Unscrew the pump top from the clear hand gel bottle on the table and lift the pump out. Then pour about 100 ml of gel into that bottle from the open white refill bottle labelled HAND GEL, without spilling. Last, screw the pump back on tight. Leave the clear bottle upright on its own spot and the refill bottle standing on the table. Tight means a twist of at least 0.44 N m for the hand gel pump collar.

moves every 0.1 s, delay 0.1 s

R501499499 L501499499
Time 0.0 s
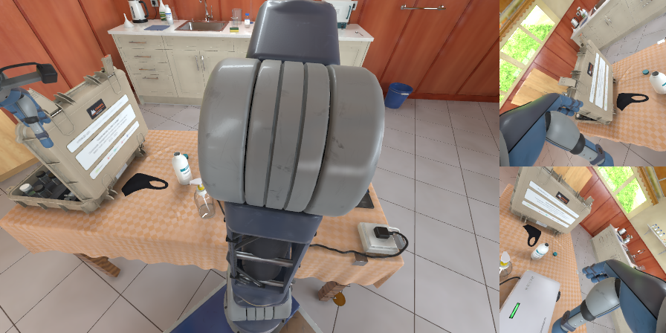C545 R500566378500600500437500577080t513490603i518589604m503590605r489590602e506523280 L397561335500600500563500423080t513510603i518411604m503411605r489410602e449523242

R501497499 L501497499
R501492499e500492500 L501492499e500492500
R500484499e500484499 L501484499e500484500
R500478499e500480499 L501478498e500480500
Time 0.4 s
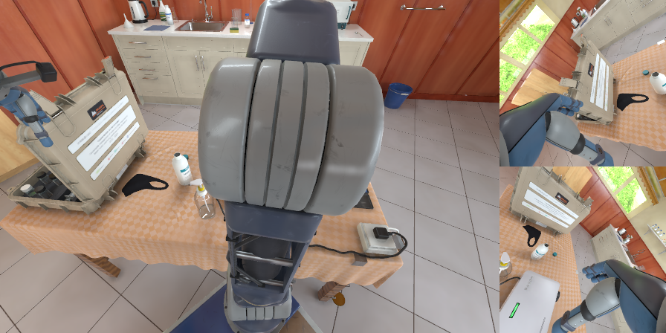C545 R500564378500600500437500577080t513490603i518589604m503590605r489590602e506523280 L397559335500600500563500423080t513510603i518411604m503411605r489410602e449523242

R501474498e500480500 L500474498e500480500
R501474498e500480500 L500474499e500480501
R501478499e500480500 L501478499e500480500
R501480499e500480500 L501480499e500480500
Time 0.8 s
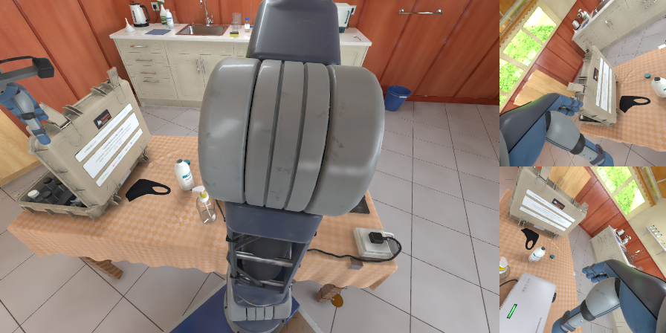C546 R503562376500600500437500577080t513490603i518589604m503590605r489590602e510522278 L401558334500600500563500423080t513510603i518411604m503411605r489410602e453523241

R500481499e500480500 L501480499e500480500
R500480499e500480500 L500479498e500480500
R501479499e500480500 L501479499e500480500
R501479498e500480500 L500480499e500480500
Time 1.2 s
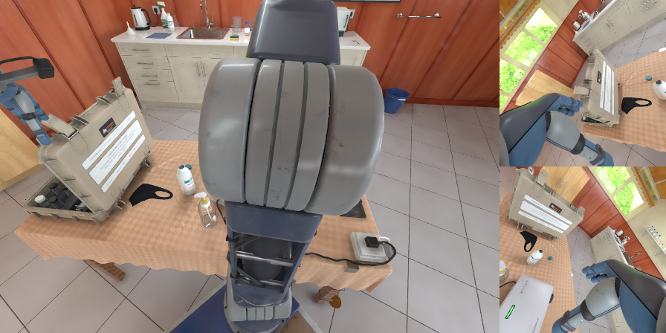C546 R499561377500600500437500577080t513490603i518589604m503590605r489590602e506521279 L397556334500600500563500423080t513510603i518411604m503411605r489410602e449521241

R501480498e500480499 L501480499e500480500
R501483499e500480500 L501483498e500480499
R500489499e500483500 L501489498e500483499
hold
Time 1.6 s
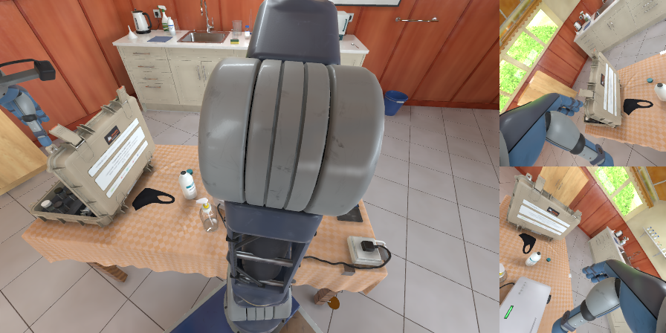C546 R499564371500600500436500577080t513490603i518589604m503590605r489590602e506523273 L396560328500600500564500423080t513510603i518411604m503411605r489410602e449523235

hold
hold
L501498499
hold
hold
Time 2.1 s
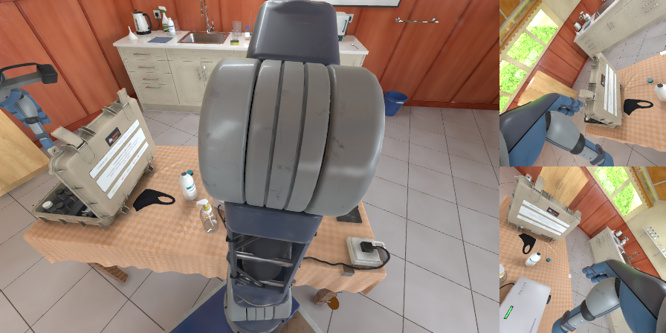C545 R499559377500600500438500578080t513490603i518589604m503590605r489590602e504516279 L396554335500600500562500422080t513510603i518411604m503411605r489410602e447516241

Rr500496501
Ri501500500m501500500r500476499
Ri502500500r501450481
Rm502500500r502452459
Rr503473457
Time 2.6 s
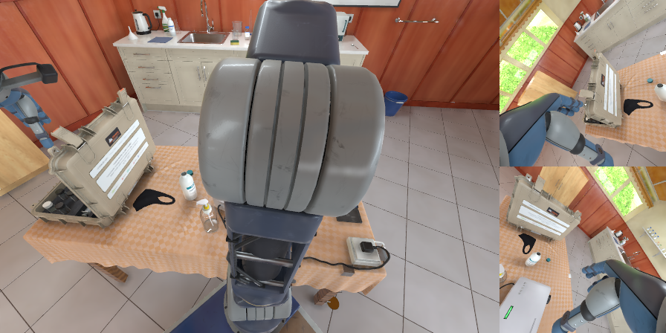C545 R499559377500600500438500578080t513490603i519589604m504590605r489549592e504516279 L396554335500600500562500422080t513510603i518411604m503411605r489410602e447516241

Rr501494473
Rr500501491
Rr500500497
R501500500t500509501i500488501m500491500 L500500500
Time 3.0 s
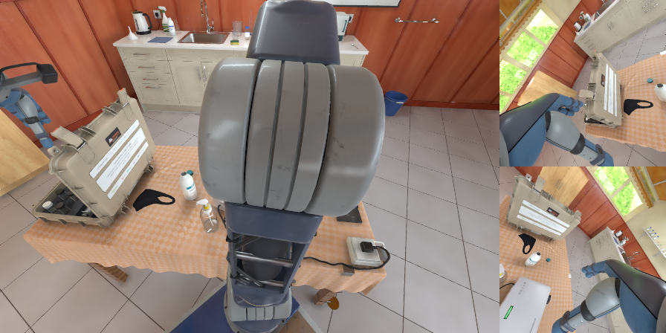C545 R499559377500600500438500578080t513489603i520589604m505590605r492534556e504516279 L396554335500600500562500422080t513510603i518411604m503411605r489410602e447516241

R501505502499500501500t500512501i500485501m500488500 L498504502
R500513506497500501500t500514501i500488500m500488500 L494511506499501501500
R500524511495500502500t500505500i500496500m500495500 L489520511
R500534515493500503500t500504500i500498500m500495500 L485529516498501501500
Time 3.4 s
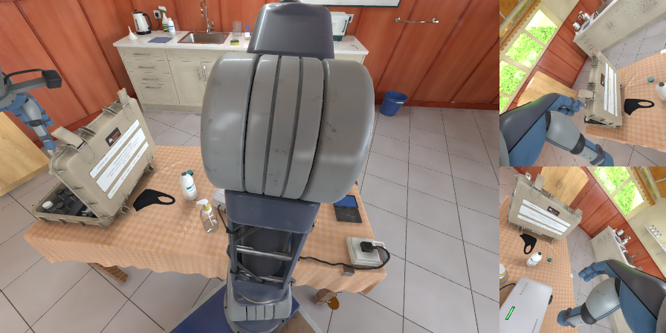C545 R499563379499600497438502578060t513503605i520574605m505577605r492534555e504516281 L394558338499600499562499421080t513510603i518411604m503411605r489410602e446516243

R501542518492501504500t500507500i500496500 L482535519498502501500
R503545517490502506500t500502500i500499500m500498500 L481540519498503501500
R504546512489503509500m500499500 L482542517499504500500
R504544505489504510500 L484543516499504499500
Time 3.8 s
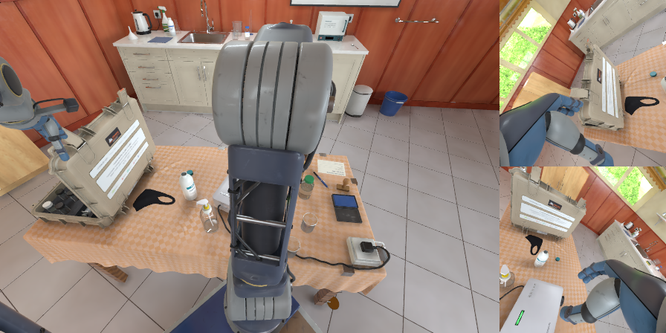C545 R499583386490598483439508579053t513507605i520572605m505574605r492534555e504518296 L386575346498600495559497419080t513510603i518411604m503411605r489410602e440518254

R504541499489505511500 L486545514499504498500
R503537493489506513500 L489547511500505496500
R500532488490507514500 L494547508501505494500
R497528484491507514500 L499548504502505493500
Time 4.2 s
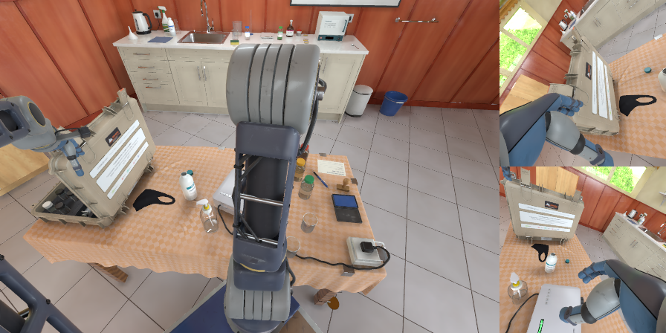C545 R500600385470590468444510582055t513506605i520573605m505574605r492534555e507522309 L380596352503600494553494415080t513510603i518411604m503411605r489410602e432522264

R494527481492508514500 L505548501503505491500
R492527480492508514500 L510547498504504489500
R490528479493508514500 L516545495505504487500
R487531479494509515500 L522543492507503486500
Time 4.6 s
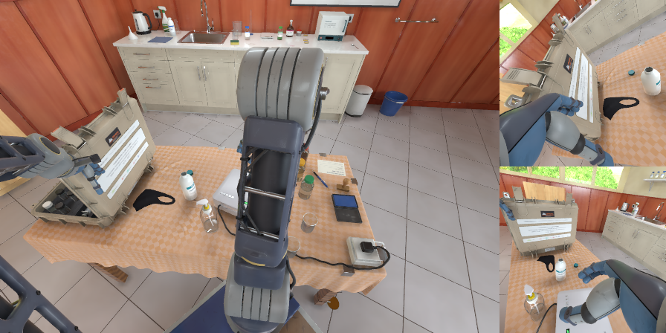C545 R496613377448577463452510587055t513506605i520573605m505573605r492534555e510524315 L384617353518598498545490411080t513510603i518411604m503411605r489410602e421527269

R486534480495509515500 L527539490508502485500
R485538482496509515500 L530536489508501485500
R485542484497509515500 L532533489509500485500
R485544485497509515500 L534530489510499484500
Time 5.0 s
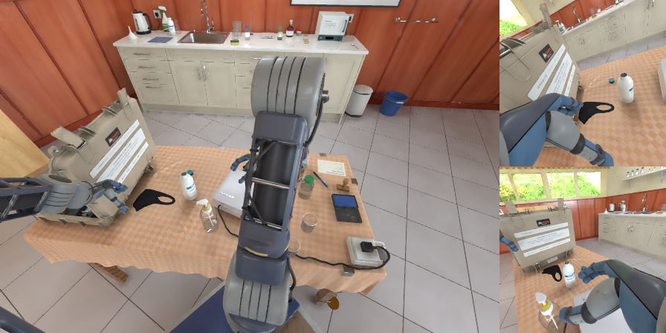C545 R488628369427559467463506593055t513506605i520573605m505573605r492534555e514529324 L397635349539592508541490409080t513510603i518411604m503411605r489410602e402534263

R486545487498508514500 L534526490510498484500
R485543489500507512500 L533524491510497485500
R483537491500505509500 L532523492510497485500
R481530492500503506500 L531522492511496485500e456581476
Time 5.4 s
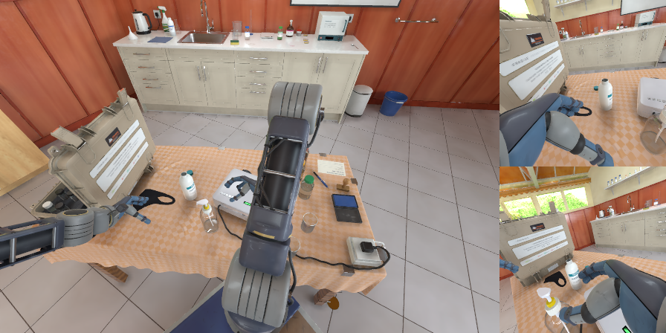C545 R481647364413543475473501596055t513506605i520573605m505573605r492534555e523547344 L412646346559578522542494410080t513510603i518411604m503411605r489410602e376557251

R481522493500502503500 L529521493511495485500e466587477
R484515494 L528521494510495486500e477594479
R489509495e496507506 L525521494510494486500e488595478
R494504497e499506504 L523519494511494486500e500594477
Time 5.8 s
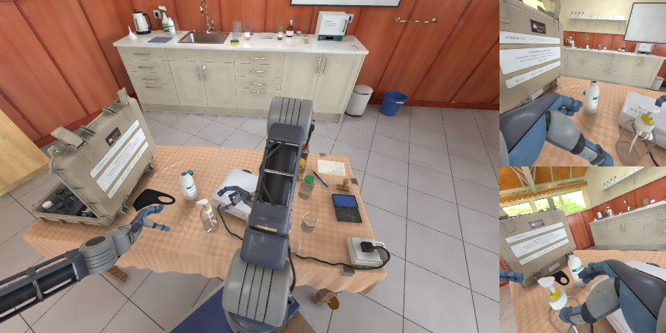C545 R473656362411539477475500597055t513506605i520573605m505573605r492534555e523560353 L425655343572558538548498412080t513510603i518411604m503411605r489410602e360595241

R498501499 L521518495511493487500e511593476
L520518496510493487500e521588476
L517518496510493487500e528577477
L514517496510492487500e529560481
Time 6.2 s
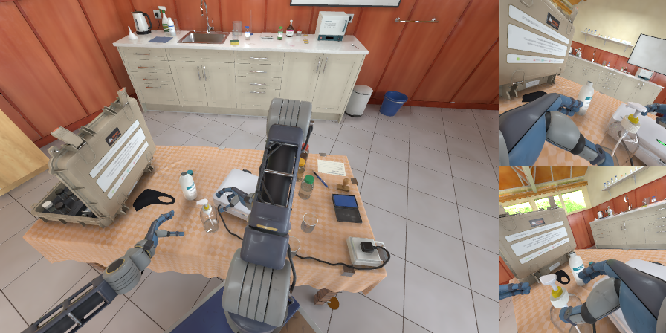C545 R472657362411539477475500597055t513506605i520573605m505573605r492534555e523562354 L433663342577535554557501418080t513510603i518411604m503411605r489410602e364635230

L512516497509493489500e522539491
L512515499508494491500e509517505
L513516503506495492500e501505519
L515516507505497494500e499502528
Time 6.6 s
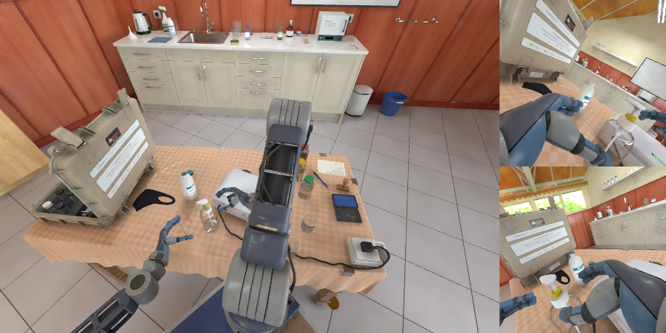C545 R472657362411539477475500597055t513506605i520573605m505573605r492534555e523562354 L439670342574516565566500425080t513510603i518411604m503411605r489410602e373653226

L515515510e499501531
L514513511e500500530
L511509508e500499523
L506505505e500499515
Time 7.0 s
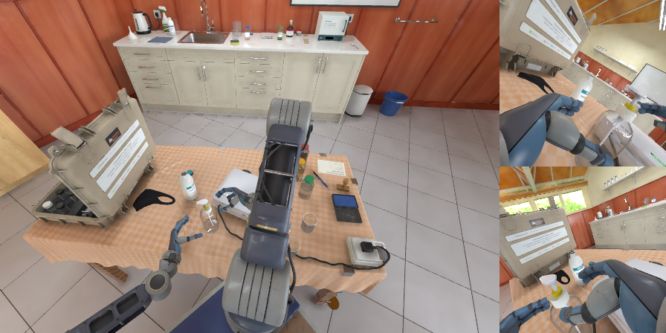C545 R472657362411539477475500597055t513506605i520573605m505573605r492534555e523562354 L445676346574511567567500426080t513510603i518411604m503411605r489410602e373654239

L502502502500499500500e500499507
L501499500
hold
hold
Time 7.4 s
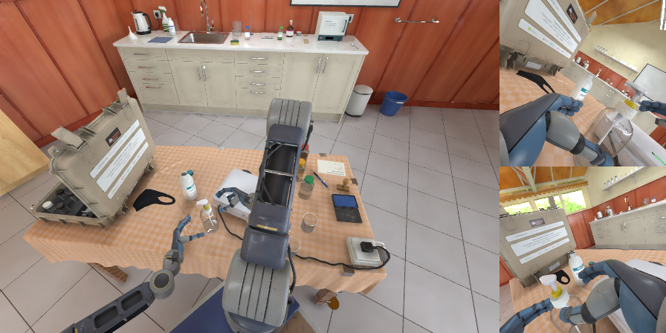C545 R472657362411539477475500597055t513506605i520573605m505573605r492534555e523562354 L446677348573511567568500426080t513510603i518411604m503411605r489410602e373654243

hold
hold
R500498498
L500498498
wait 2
L501499500
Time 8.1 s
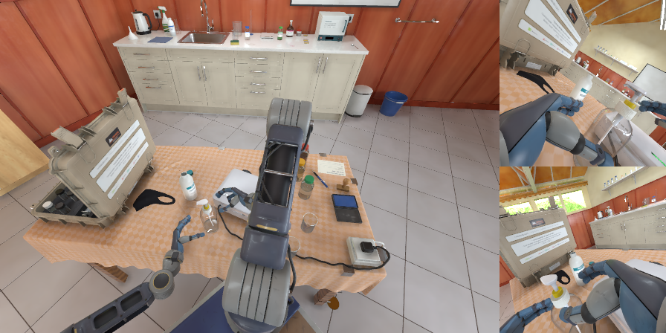C545 R472657361411539477475500597055t513506605i520573605m505573605r492534555e523561354 L446677347573511567568500426080t513510603i518411604m503411605r489410602e373653243

L505501504e500500509
L509502509e501499520
L515504515e502495534
L519505519e504492544
